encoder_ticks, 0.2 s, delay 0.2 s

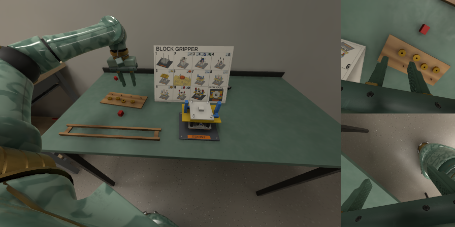R joints 111 78 -74 125 158 -138 15, 387 -350 198, 1 0 -100, -100 5 -1, 110. L joints 118 68 -99 86 136 -118 90, 521 454 148, 0 -1 -100, -53 85 -1, 39. Torso joints 231. Base. Head 29 46. Camera 184 39 445, 61 33 -72, 48 -88 0
3309,2936,1205,3475,3844,480,2222,110,3395,2818,925,3030,3595,703,3074,39,231,0,0,2048,2373,2569

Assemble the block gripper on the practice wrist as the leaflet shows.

3309,2935,1205,3475,3844,479,2222,110,3304,2866,949,2909,3510,784,2883,39,231,0,0,2048,2372,2570
